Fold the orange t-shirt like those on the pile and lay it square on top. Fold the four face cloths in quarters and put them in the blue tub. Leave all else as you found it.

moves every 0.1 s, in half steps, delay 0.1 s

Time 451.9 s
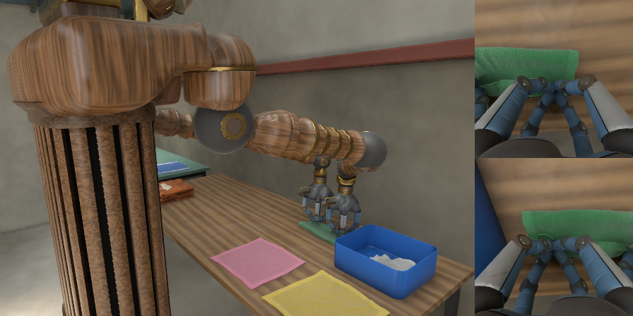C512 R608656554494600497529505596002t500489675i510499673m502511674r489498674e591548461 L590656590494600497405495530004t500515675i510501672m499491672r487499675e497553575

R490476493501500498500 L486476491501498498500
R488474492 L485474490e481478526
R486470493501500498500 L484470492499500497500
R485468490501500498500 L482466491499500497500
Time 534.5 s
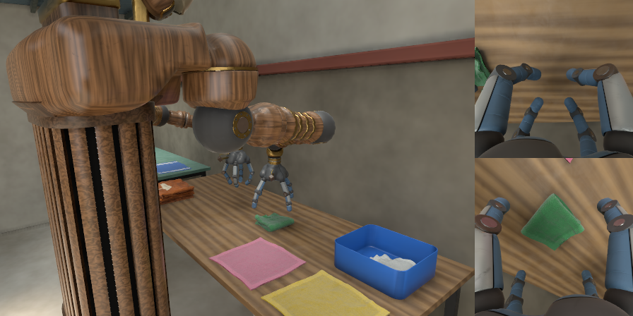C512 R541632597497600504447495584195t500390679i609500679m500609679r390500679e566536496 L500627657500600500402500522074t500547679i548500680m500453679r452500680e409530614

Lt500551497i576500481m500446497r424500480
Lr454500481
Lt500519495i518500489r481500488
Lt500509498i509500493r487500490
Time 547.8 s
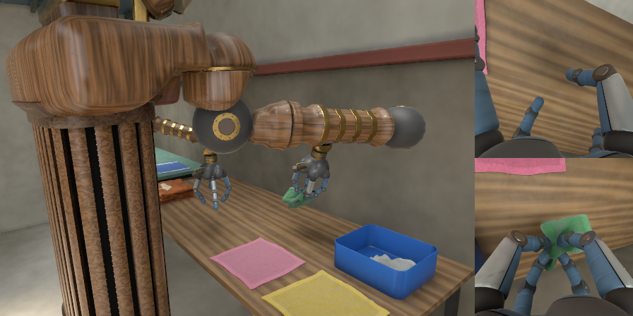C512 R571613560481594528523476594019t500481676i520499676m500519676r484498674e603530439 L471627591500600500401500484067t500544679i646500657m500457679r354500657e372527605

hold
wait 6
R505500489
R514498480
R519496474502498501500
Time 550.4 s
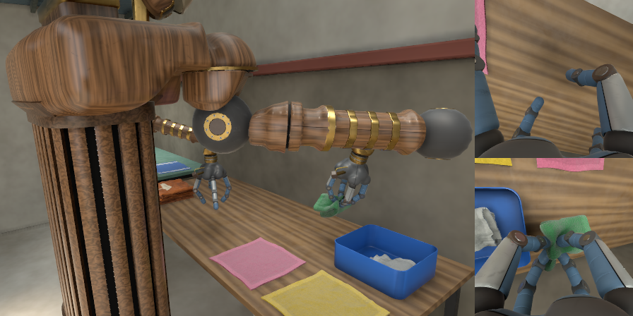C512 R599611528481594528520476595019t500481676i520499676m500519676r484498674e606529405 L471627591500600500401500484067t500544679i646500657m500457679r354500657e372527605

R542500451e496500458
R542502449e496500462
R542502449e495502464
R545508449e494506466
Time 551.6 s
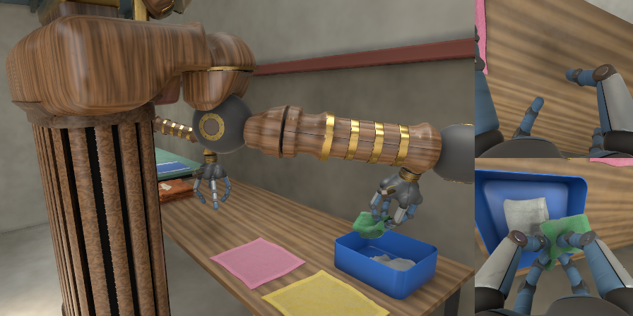C512 R627620498480594528520476595019t500481676i520499676m500519676r484498674e603535383 L471627591500600500401500484067t500544679i646500657m500457679r354500657e372527605

R512550479e497520501
R508556484497500496500e496524503
R508556484495502496500e495526502
R505550485494500495500e498518508
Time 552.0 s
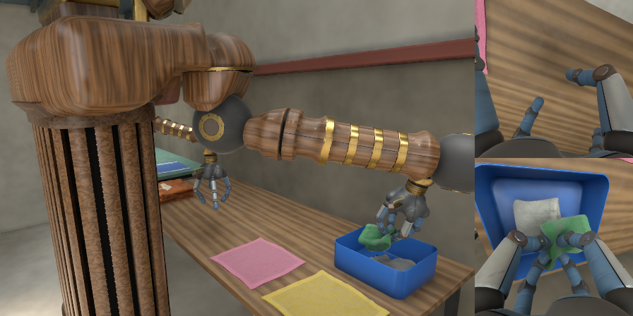C512 R631630493481595526519477595019t500481676i520499676m500519676r484498674e602539383 L471627591500600500401500484067t500544679i646500657m500457679r354500657e372527605

R502542483492500494500e502504510
R500536482488500492500
R498532481487500489500
R495530487487500489500m500478487
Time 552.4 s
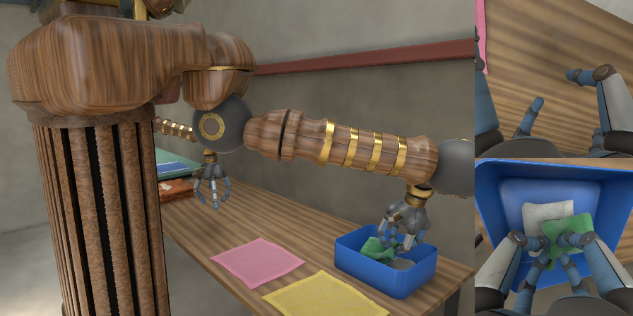C512 R632640490485597520519482597019t500480676i520499676m500519676r484498674e602542384 L471627591500600500401500484067t500544679i646500657m500457679r354500657e372527605

R495530488488500492500
R495528493490500493500
R496526494490500493500
R497522496492500494500e506496521
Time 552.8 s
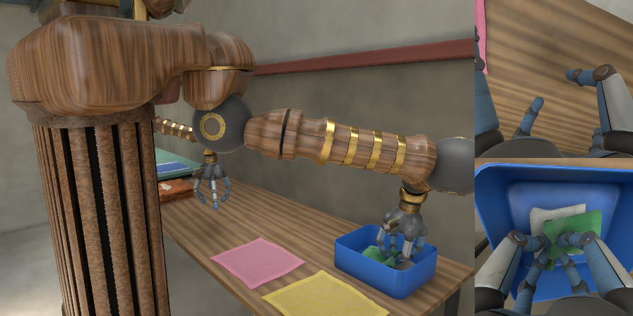C512 R632647487491599512518489598019t500480676i520499676m500519676r484498674e602541387 L471627591500600500401500484067t500544679i646500657m500457679r354500657e372527605

R496520498494500495500e506496521
R496512498495500497500
hold
R501502498
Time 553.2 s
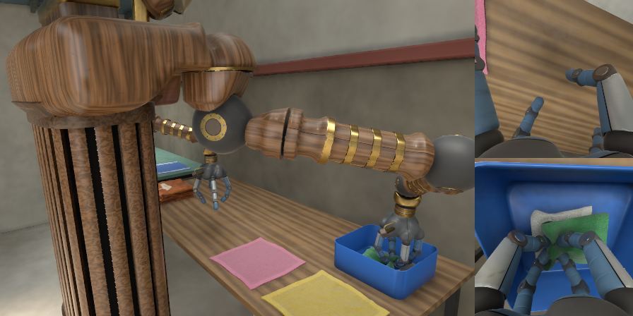C512 R631650487495600507517494598018t500480676i520499676m500518675r484497674e603541391 L471627591500600500401500484067t500544679i646500657m500457679r354500657e372527605

hold
R498502499
hold
hold
R499500497499500497500
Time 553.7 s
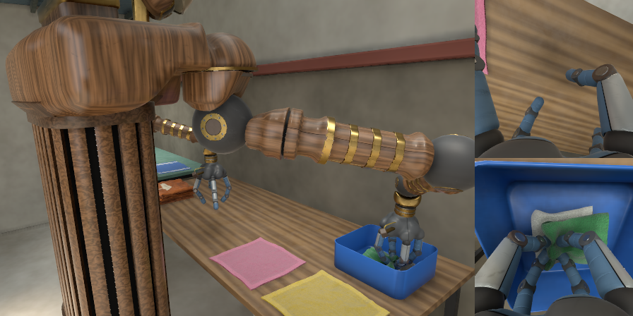C512 R631651487495600507517494598018t500480676i520499676m500518675r484497674e603541391 L471627591500600500401500484067t500544679i646500657m500457679r354500657e372527605

R499498497t500513493i480501488m500481489r516503490
R499498497496500498500t500509495i485501492m500486492r511503494
R499498497t500507497i487501494m500488494r509503496
R501496498496500498500t500504498i491501496m500492496r505503498
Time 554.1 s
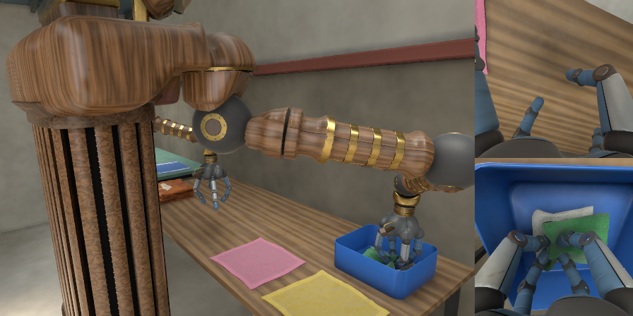C512 R631650487496600506517495598019t500480676i520499676m500519676r483497675e603540391 L471627591500600500401500484067t500544679i646500657m500457679r354500657e372527605

R501496498497500496500t500499500i499501500m500501500r497502501
R499498497497500496500t500492502i508501502m500509502r489502503
R499498497t500494502i506501502m500507502r491502503
R498496499496500498500t500490501i511501501m501511502r486502503
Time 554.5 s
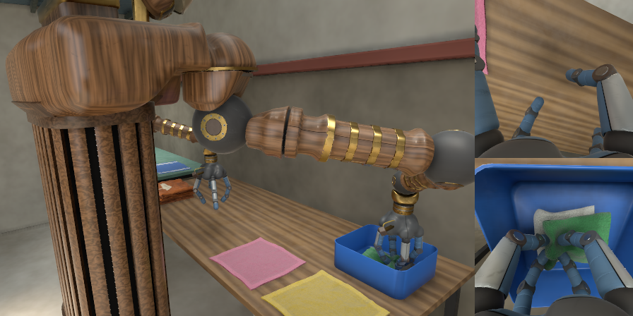C512 R632649486498600504517497598031t500475678i525500678m499525678r476499677e604539392 L471627591500600500401500484067t500544679i646500657m500457679r354500657e372527605

R498496499t500496500i506500501m501506501r495501501
R498498499496500498500t500493500i511500501m501511501r493500501
R499498497t500498500i503500500m500503500r499500500
R499496497497500496500t500495500i505500500m500505500r494500500
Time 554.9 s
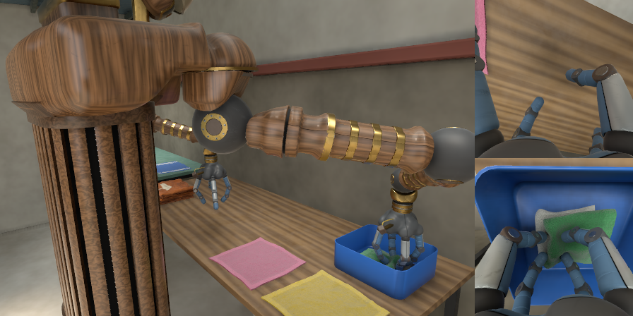C512 R632648486499600501517499599048t500467679i534500679m500534679r468500679e604538393 L471627591500600500401500484067t500544679i646500657m500457679r354500657e372527605

R501496498
R498486499t500497500m500502500r496500500
R498472499i501500500
R497460501e504474502
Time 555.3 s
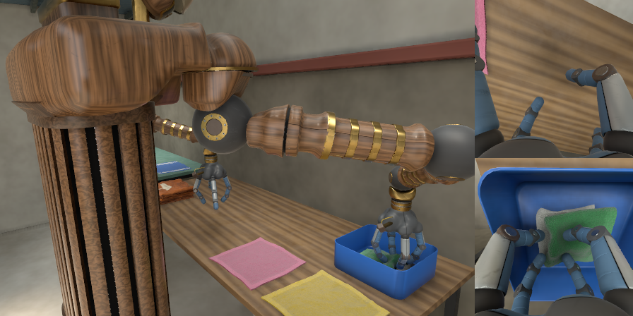C512 R632646486500600500517500599054t500463679i537500679m500537679r463500679e604536393 L471627591500600500401500484067t500544679i646500657m500457679r354500657e372527605

R495456502e505468504
R494454504
R493456505
R487458509
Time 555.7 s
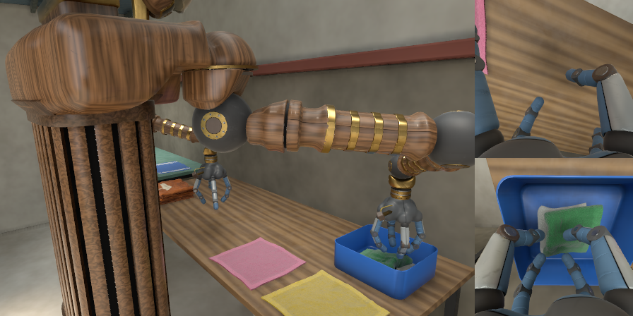C512 R631636487500600500517499598055t500463679i537500679m500537679r463500679e605530392 L471627591500600500401500484067t500544679i646500657m500457679r354500657e372527605

R480460513
R473460518
R466462524e504474515
R459466529e505474522
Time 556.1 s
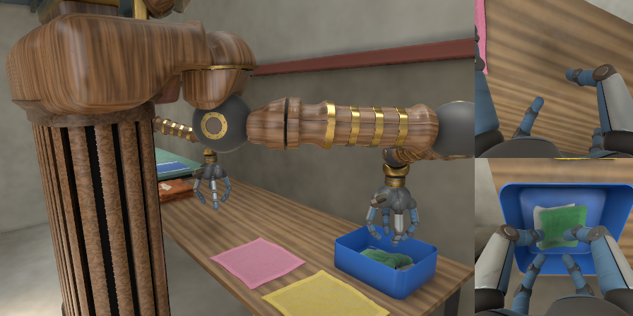C512 R626627490500600500517499598055t500463679i537500679m500537679r463500679e605526392 L471627591500600500401500484067t500544679i646500657m500457679r354500657e372527605

R452470534
R449476537
R449478537
R448484535e504492533
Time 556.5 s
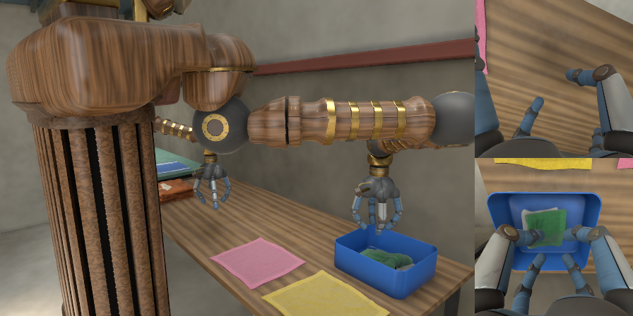C512 R616621498500600500517499598055t500463679i537500679m500537679r463500679e606521397 L471627591500600500401500484067t500544679i646500657m500457679r354500657e372527605

R450490534e503494535
R456494530e502496532
R464498525
R478500514
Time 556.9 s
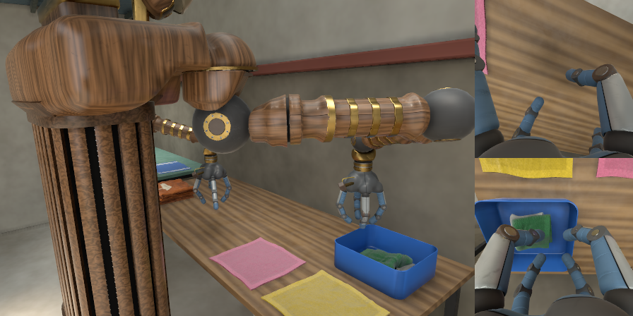C512 R606619505500600500517500598055t500463679i537500679m500537679r463500679e607520404 L471627591500600500401500484067t500544679i646500657m500457679r354500657e372527605

R491500505
R498500499
hold
hold
R498492499e500492504 L498492499e504494500
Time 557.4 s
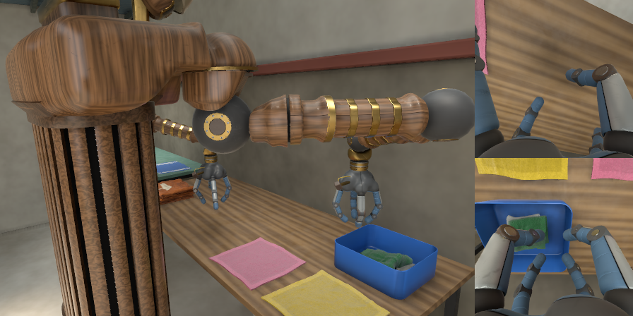C512 R604618506500600500517500598055t500463679i537500679m500537679r463500679e607520406 L471627591500600500401500484067t500544679i646500657m500457679r354500657e372527605

R498478499e500476504 L499478497e502478501
R499462497e501462503 L499462497e504462502
R499452497e500460500 L499452497e502458501
R499454497e499462502 L500454500e500458500
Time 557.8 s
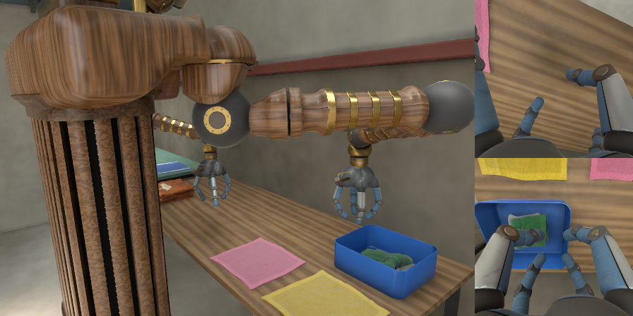C512 R604614507500600500517500598055t500463679i537500679m500537679r463500679e607515406 L471622591500600500401500484067t500544679i646500657m500457679r354500657e372522605

R499458497e501460503 L498458499e502458501
R499466497e500464504 L498464499e504462500
R498464499e500464504 L499464497e502464501
R498466499e500466504 L499466497e504466500
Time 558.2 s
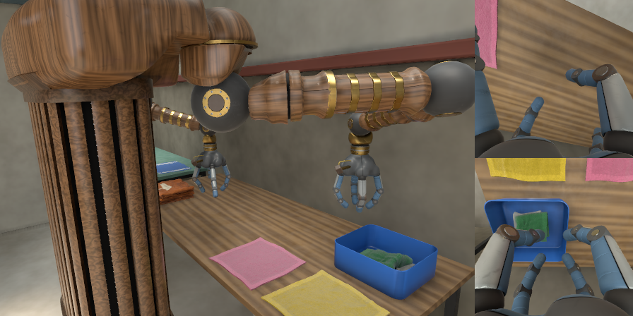C512 R604604507500600500517500598055t500463679i537500679m500537679r463500679e607506406 L471613591500600500401500484068t500544679i646500657m500457679r354500657e371513605

R499474497e500468504 L498474499e504472500
R499488497 L498488499e502480501
R498498499500500500500 Le502494501
R498502499
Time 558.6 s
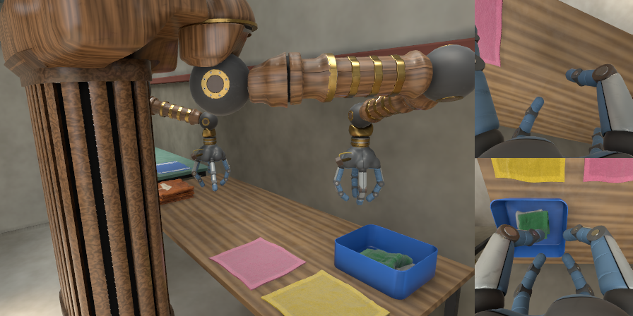C512 R604598506500600500517500598055t500463679i537500679m500537679r463500679e607499406 L471607591500600500401500484068t500544679i646500657m500457679r354500657e372507605

hold
hold
hold
Rt500491503i514500504m500509503r486500504
Rt500469507i542500507m500531506r454500506
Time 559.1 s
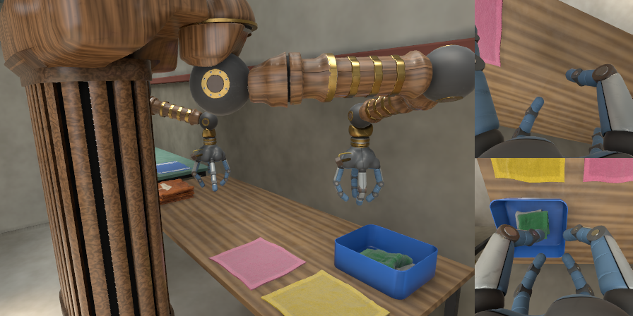C512 R604599507500600500517500598055t500463679i537500679m500537679r463500679e607500406 L471607591500600500401500484068t500544679i646500657m500457679r354500657e372507605

Rt500448505i576500498m500555504r426500498
Rt500443498i591500478m500561497r416500482
Rt500457494i569500473m500546494r441500480
Rt500477494r466500482
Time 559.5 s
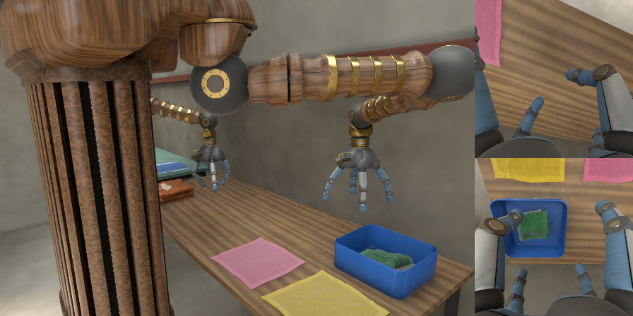C512 R604599507500600500517500598168t500406683i620500675m500594683r383500676e607500406 L471607591500600500401500484068t500544679i646500657m500457679r354500657e372507605

Rt500490497i514500489r481500487
Ri506500495r488500491
Rr491500493
Rt500503500m500498500 L501500498t500498500m500502500
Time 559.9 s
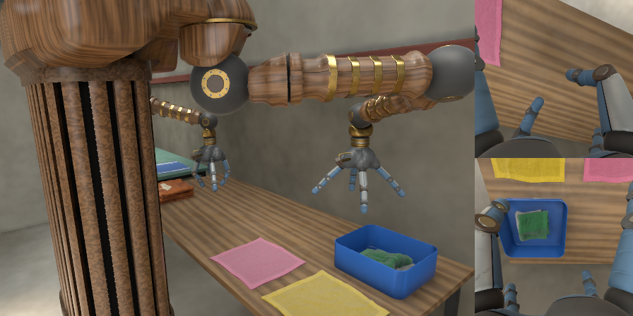C512 R604599507500600500517500598195t500390679i645500659m500609679r357500660e607500406 L471607591500600500401500484068t500544679i646500657m500457679r354500657e372507605

R494500499500502500500t500503500 L504502497t500496499i499500501m500506498r501500501
R491500500500506500500 L507506495t500499500i501500500m500502500
R488500503500508500500t500503499m500497499 L508508493
R486500502500508500500t500504501i499500501m500495501r501500501 L509508491500498500500t500495498i497500503m500507498r503500503
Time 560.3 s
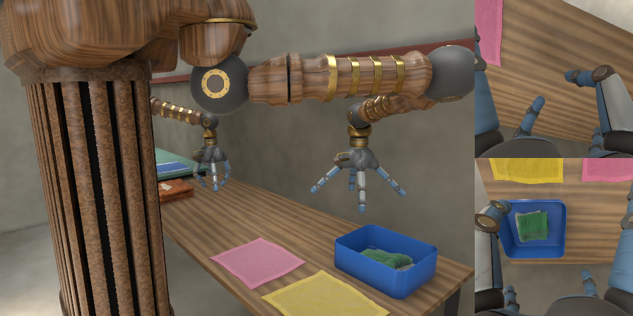C512 R603598507500600500520500598194t500393679i646500658m500607680r354500657e607500407 L472608590500600500401500484062t500541678i647500657m500460678r354500658e373508605

R484502501500508500500t500501500i500500499m500500499r501500500 L511508492t500499500i499500501m500501500r499500500
R483502503500510500500t500504500m500497499 L513508491t500496501m500504501
R483502503500510500500i501500499m500497499 L513510491502500501500
R482502505500510500500m500496500 L513512491t500496501m500503501
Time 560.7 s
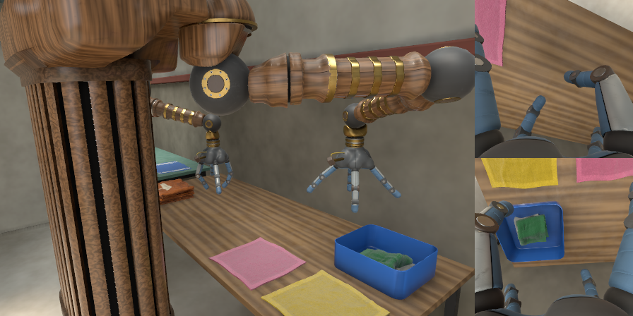C512 R600599508500600500527500596186t500397679i645500658m500603679r358500661e607500408 L475610589500600500401500483057t500539679i645500658m500462679r355500658e376510606

R480502504500512500500t500503500m500495500 L516512490t500495500m500504500
R479502503500512500500m500495500 L517510488t500494498i499500501m500509497r501500501
R479504503500512500500t500503500m500495500 L517512488499498502500t500498500i500500499m500502500r499500499
R478504505500514500500t500504500m500495500 L517514488t500499500
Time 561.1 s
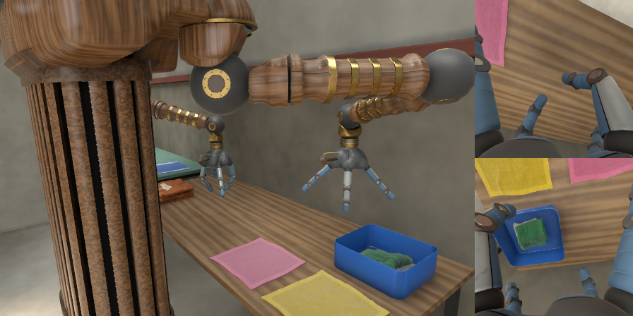C512 R596599509500600500535500594176t500401679i646500657m500597679r360500662e607501409 L478612587499600500402499483045t500533678i645500658m500469678r355500658e380512608

R478504505500514500500t500508500m500495500 L520514487m500498501r499500499
R478504505500514500500t500504500m500495500e500500513 L520514487i505500496
R478506505502514501500t500507500m500495500e500498509 L520514487i505500496
R478506505502516501500t500502500m500495500 L520514487r498500498
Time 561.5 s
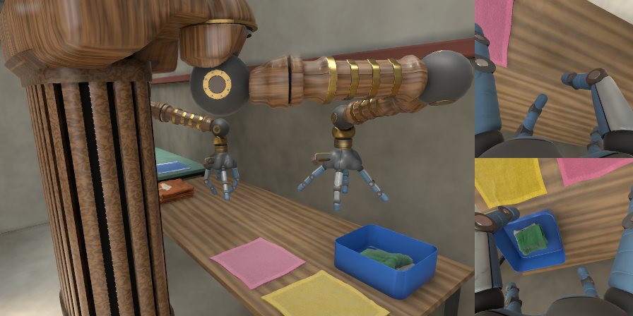C512 R591600510500600500546500589164t500408679i646500657m500591679r360500662e607501411 L483615585499600500402499482046t500533679i642500661m500468679r356500659e386516609

R476506504500516500500t500507500m500495500 L520514487500498500500e529508505
R476508504500516500500t500502500m500495500 L520516485
R476510504500516500500t500504500m500495500 L520518485
R476510504500516500500t500503500m500495500 L521520484500500500500
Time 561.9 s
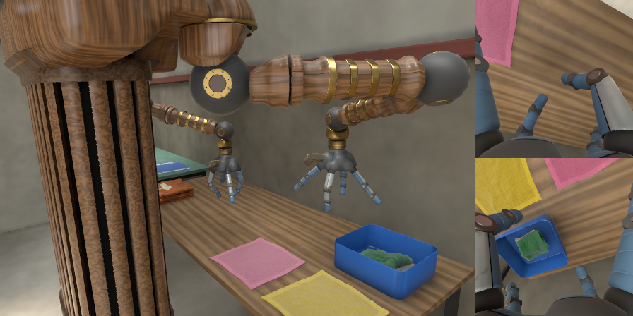C512 R586601512500600500556500583153t500413679i646500657m500586679r360500662e607502414 L487618582498600499402498481046t500533679i646500658m500468679r356500659e392518610

R476510504500516500500t500507500m500495500 L522518486
R477510502500516500500t500504500m500495500 L523516485502498501500
R477512502500518500500t500507500m500495500 L521518484
R476512504500518500500t500503500m500495500 L522518482499500502500
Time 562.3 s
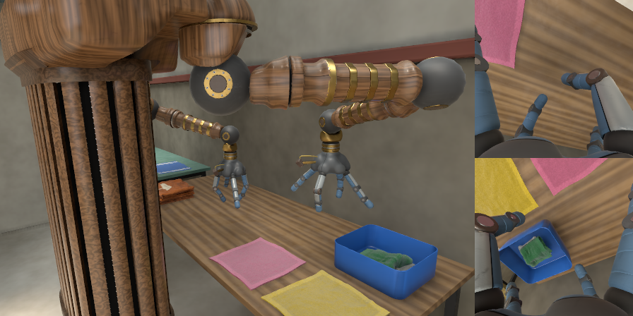C512 R581604513500600500566500575142t500419679i646500657m500580679r360500662e607504416 L492622579498600500402498480046t500533679i646500658m500468679r356500659e398523611

R476512504500518500500t500507500m500495500 L523518485
R479512503502518501500t500502500m500495500 L523518485
R479514501502518501500t500506500m500495500 L521520484500498500500
R478516500500518500500t500502500m500495500 L521518484
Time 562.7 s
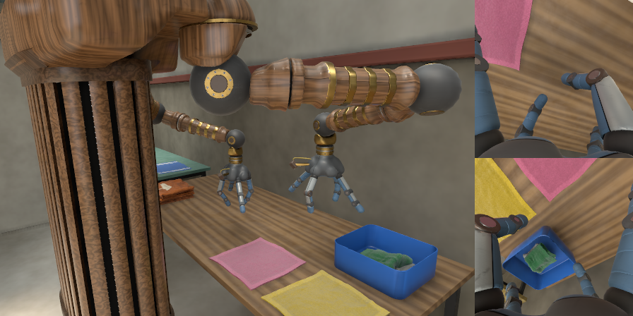C512 R577606514500600500576500565130t500425679i646500657m500575679r360500662e606507418 L497626576497600499402496480046t500533679i646500658m500468679r356500659e405527611

R477516502500518500500t500504500m500495500 L522518482
R479516503500518500500t500504500m500495500e498510513 L522520482e534512499
R479516501500518500500t500505500m500495500 L521520484500498500500
R480516499500518500500t500505500m500495500 L521518484
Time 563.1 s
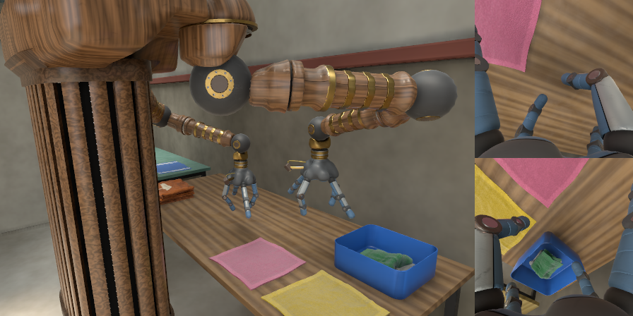C512 R572610515500600500585500553120t500430679i646500657m500569679r360500662e606510420 L503630573496600499402496479046t500533679i646500658m500468679r356500659e412530611

R480518499500516500500t500505500m500495500 L521518484
R480518499500516500500t500505500m500495500 L521518484502500501500
R482518500500518500500t500505500m500495500 L521520484
R483518498502518501500t500505500m500495500 L521520484500500500500
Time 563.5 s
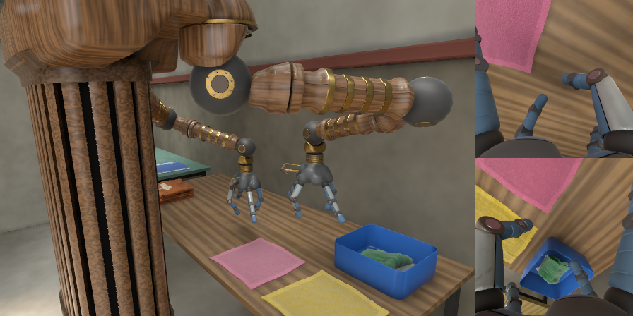C512 R568613515500600500591500541108t500436679i646500657m500564679r360500662e605514422 L508634569495600500402495478046t500533679i646500658m500468679r356500659e419534610

R483518498502516501500t500505500m500495500 L520518483
R485518499500514500500t500502500m500498500e498508508 L517516484
R489512499500510500500t500508498i496500503m500489498r497500497e498504508 L512512490
Rt500502500i500500501m500498500r494500495
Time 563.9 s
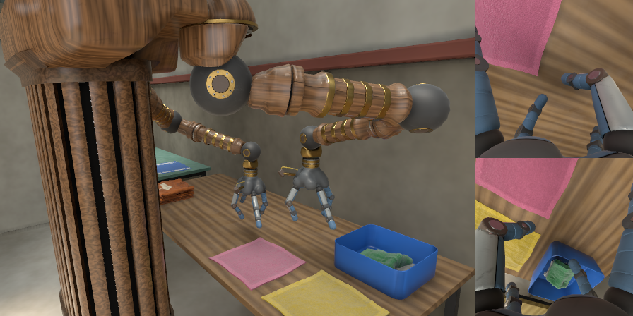C512 R565617515500600500595500530099t500440679i646500657m500559679r360500663e605517423 L512638566495600499402495479046t500533679i646500658m500468679r356500659e424538608

Rt500506499i499500501m500493499r495500496
Rt500499501i502500498m500503501r494500494
Rr497500497
Ri501500499
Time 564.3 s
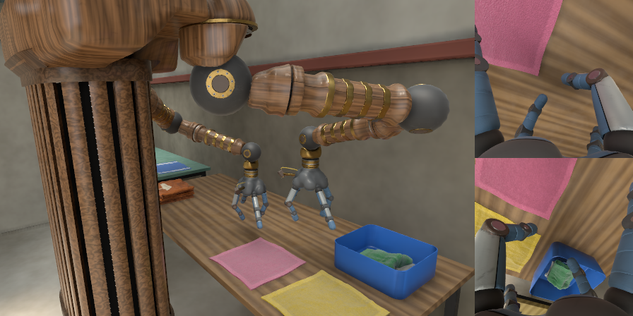C512 R565617515500600500596500529090t500445679i645500658m500554678r356500659e605518423 L512638566495600499402495478046t500533679i646500658m500468679r356500659e425538608

hold
Rt500499500 L498502499
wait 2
L498500499
hold
R496506498t500502500m500498500 L502504496
R492516498500502500500t500507498i497500503m500490498r503500503 L510512489
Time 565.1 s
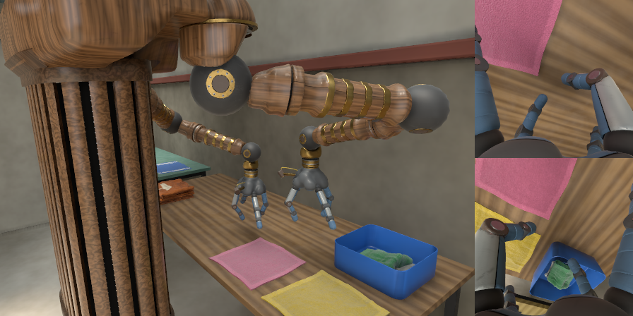C512 R565617515500600500596500530094t500443679i646500657m500557679r354500658e605518423 L512639566496600499402496478046t500533679i646500658m500468679r356500659e425538608

R487526498t500505500i500500501m500496500r499500500 L516516486
R486532497499502502500t500505499i499500501m500493499r501500501 L519518485
R488528497499504502500t500499501i501500499m500501501r499500499 L515514487
Rt500500501i501500499 L506508492
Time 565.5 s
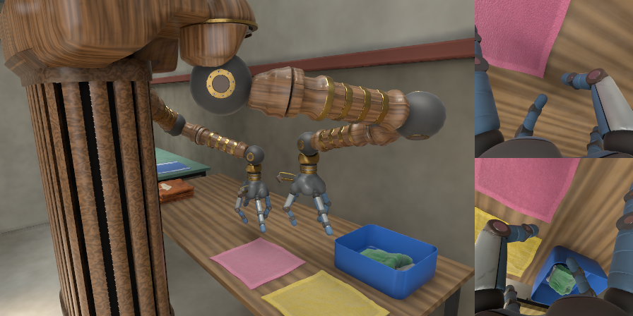C512 R562623515499600499596502528081t500449678i644500659m500550678r355500659e604521424 L516642564495600499402495478046t500533679i646500658m500468679r356500659e428541607

R498504499i504500496r497500497
hold
hold
R495518497t500502499i502500498m500499500r498500498 L505506494
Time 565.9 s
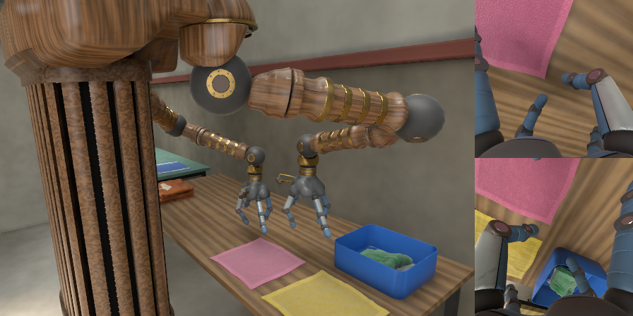C512 R562624515499600499596502527083t500448679i643500660m500551679r356500660e604523424 L516642563496600499402495478046t500533679i646500658m500468679r356500659e430541606

R490534497500502500500t500506498i502500499m500493498r499500499 L512514488
R487544498t500503500i503500497m500498500r498500498e494524508 L516518486e526508493
R487544498501502503500t500504500m500496500r497500497e494520508 L516516486
R490542497501504503500t500503501m500497501e493524505 L513514486
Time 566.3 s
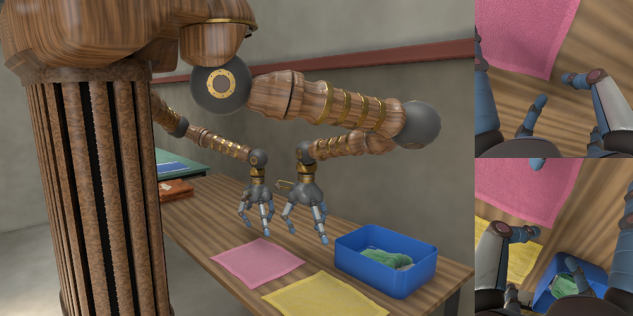C512 R560631515498600499597502526076t500452678i644500659m500548678r357500661e603527425 L519645561495600499402495478046t500533679i646500658m500468679r356500659e433543605

R490542497t500505500 L512514488
R490540497500502500500t500504500m500496500 L512514488
R491540496500502500500t500505500m500495500 L511514487
R493538496499502502500t500505500 L510512489
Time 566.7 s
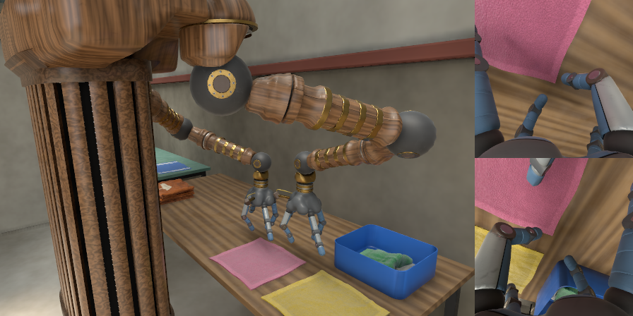C512 R559640514497600499597503524067t500457679i646500658m500544679r358500661e601532426 L522648559495600499402495479046t500533679i646500658m500468679r356500659e437545604

R492534498t500505500m500496500 L510512489
R494532499502502501500t500505500m500495500 L509510491
R495530497t500505500e495514502 L509510491
R495526496500502500500t500505500m500495500 L508508493
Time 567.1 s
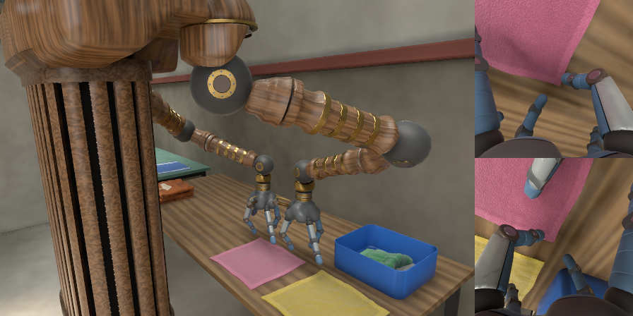C512 R557648514496600499597504522055t500464679i646500658m500539679r358500661e599538427 L524651557495600499402495478046t500533679i646500658m500468679r356500659e439547602

R495522497m500495500 L505508494
R496514498m500495500 L503504495
Rt500504499i499500501m500494498r497500497
Rt500500501i501500500m500498500r496500497
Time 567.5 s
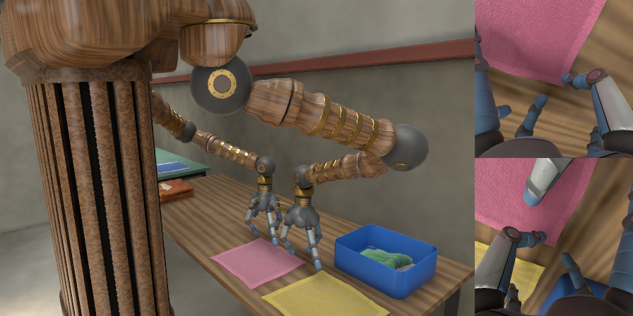C512 R557651514496600499597504522046t500468679i646500658m500533679r358500661e598540427 L526652556495600499402495478046t500533679i646500658m500468679r356500659e441548601

Rt500499500r495500496
R498502499 L498502499
R498508499r499500499 L498508499
R496514498 L499514497
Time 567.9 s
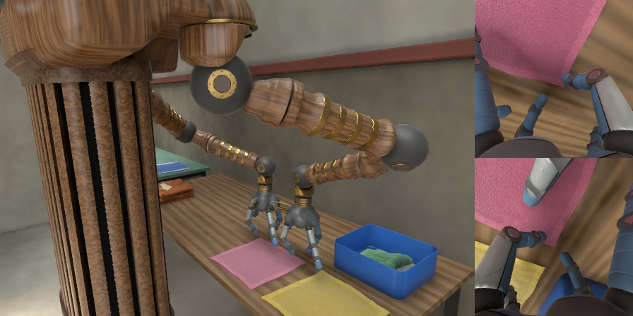C512 R557652514496600499597504522045t500468679i646500658m500532679r354500658e598540427 L526652556496600499402496478046t500533679i646500658m500468679r356500659e441548601

R496520498r499500499 L500520496
R496522498 L500524496
R496524498 L500526496
R496524498 L500524496e508508493
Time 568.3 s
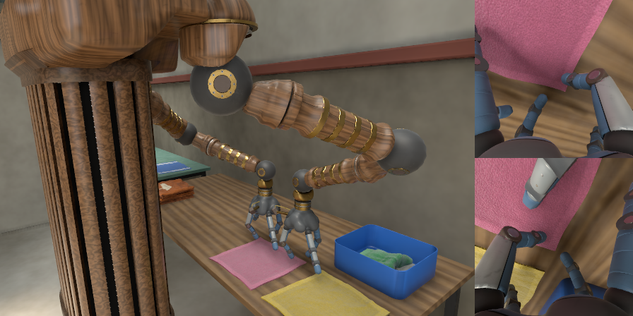C512 R556656514496600499597505522045t500467679i645500658m500532679r356500659e597543428 L526656555495600499402495478046t500533679i646500658m500468679r356500659e442551600

R497522496 L500520496e507506495
R497516496t500502500i501500499m500498500r498500498 L499516497t500498500m500502500r498500498e504506495
R496510498t500502499i500500499m500496498 L497510496t500496498i499500501m500506497r499500499
R494506499t500507497i497500502m500489496r502500501 L493508496t500491496i495500504m500513495r503500502
